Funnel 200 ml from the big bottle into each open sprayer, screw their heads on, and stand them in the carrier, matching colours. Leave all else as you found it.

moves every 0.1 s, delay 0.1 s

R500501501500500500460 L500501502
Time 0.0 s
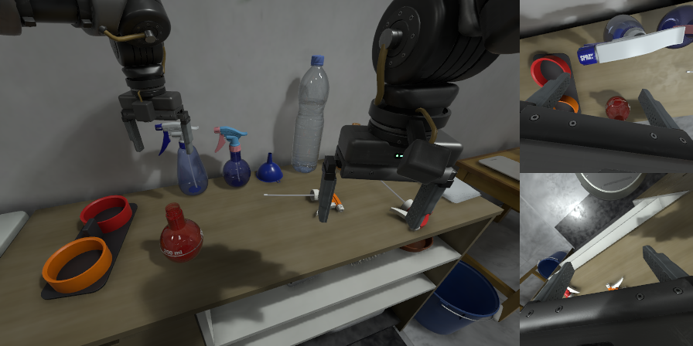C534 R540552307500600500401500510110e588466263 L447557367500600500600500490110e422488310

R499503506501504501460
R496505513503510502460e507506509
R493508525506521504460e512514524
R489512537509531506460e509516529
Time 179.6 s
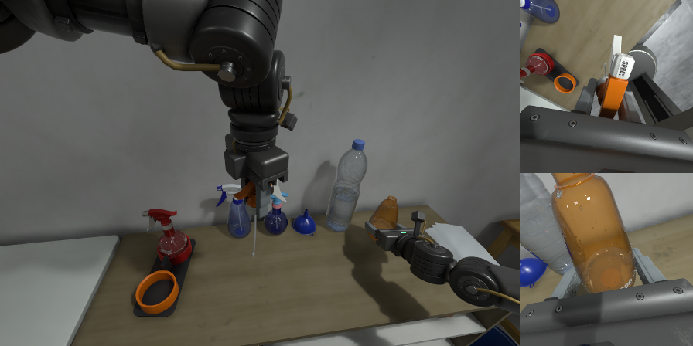C534 R596631375490540591599499511076e648577274 L500565327500600500556500417032e440485310

R442495450499473500500
R438496453500473500500
R436498456501475501500e502500496
R434499459502476502500
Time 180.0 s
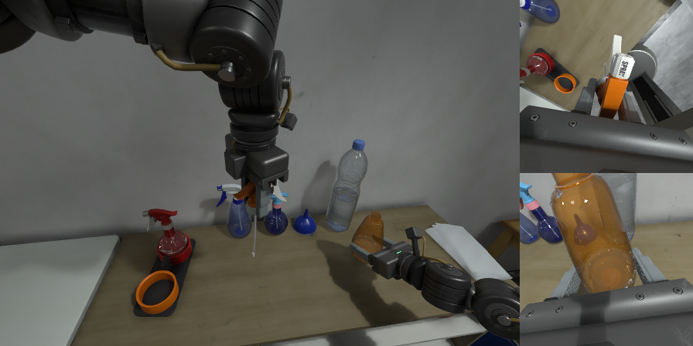C534 R569629354456540580588500548076e650576269 L500565327500600500556500417032e440485310

R432500462502477502500
R433502466502481501500
R431503468502485501500
R431503471501491501500e473528526
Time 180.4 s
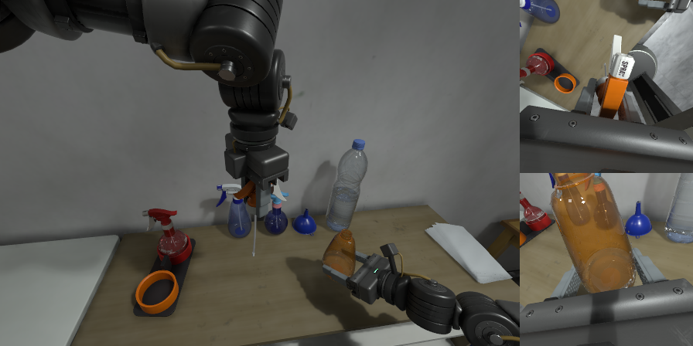C534 R543629340437537569574499568075e645582275 L500565327500600500556500417032e440485309

R432504475500495501500e465534528
R432506478e457541528
R431507481e449549523
R434508484e444550519
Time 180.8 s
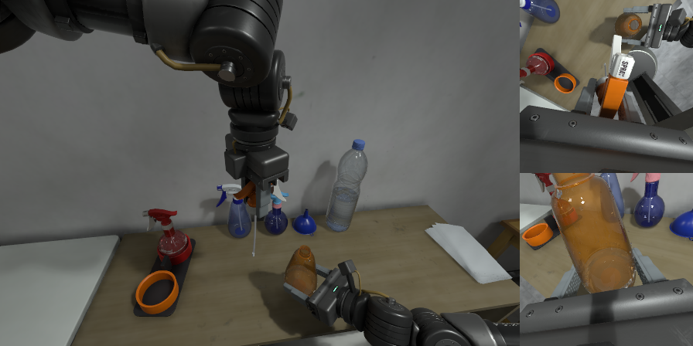C534 R519631332435537567572499570076e629597286 L500565327500600500556500417032e440485309

R439507488e444546512
R452507492e453537507
R467505496e466525502
R485503499
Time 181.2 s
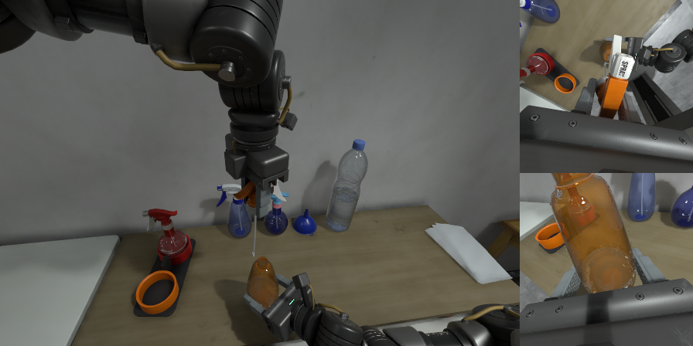C534 R498633328435537567572499570076e611611291 L500565327500600500556500417032e441485309

hold
R500501501
hold
hold
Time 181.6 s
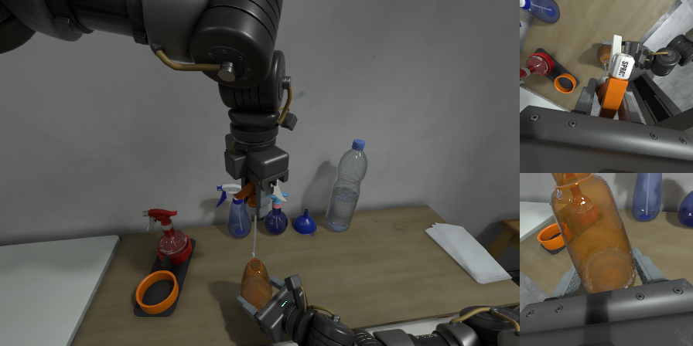C534 R497633328435537567572500570075e609612291 L500565327500600500556500417032e440485309

L500504501
L501506500
L502511499499500500500
L502515499
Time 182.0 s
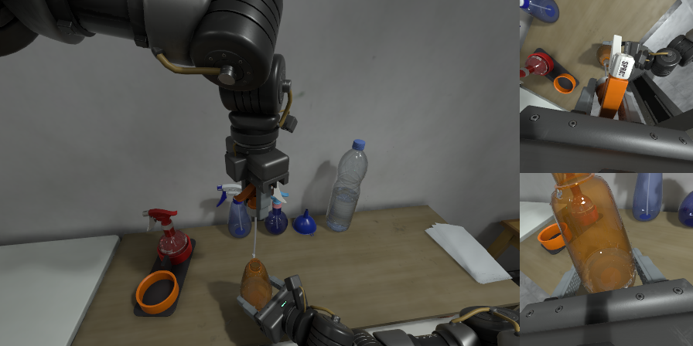C534 R497633328435537567572500570075e609612291 L501567326500600500556500417032e440486310

L501521499
L499525500
L498533500
L498540500
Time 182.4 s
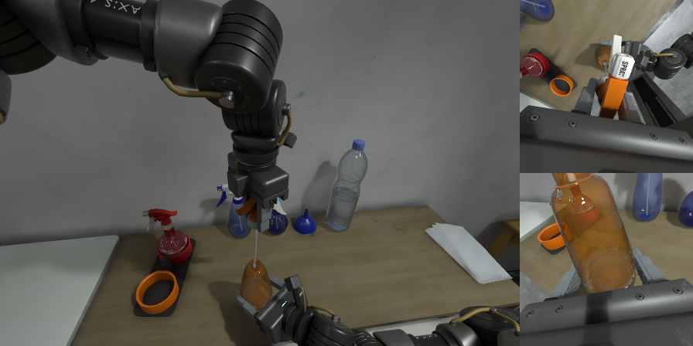C534 R497633328435537567572500570075e609612291 L501576325500600499556499417032e441492315

L498546501e501521516
L499547501e503522515
L500544501e504522514
L500538501e504520513
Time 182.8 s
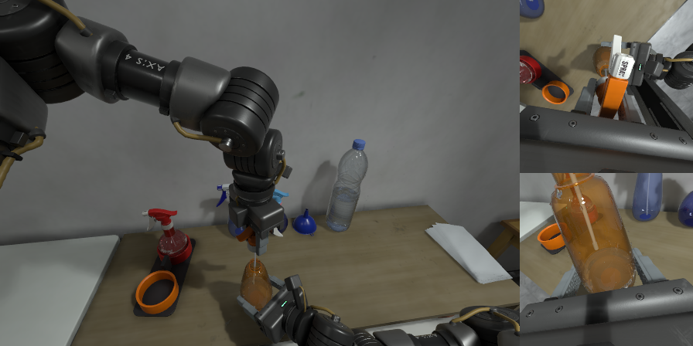C534 R497633328435537567572500570075e609611291 L500595325500600499556499417032e442501322

L500526501
L499516501
L500507501
hold
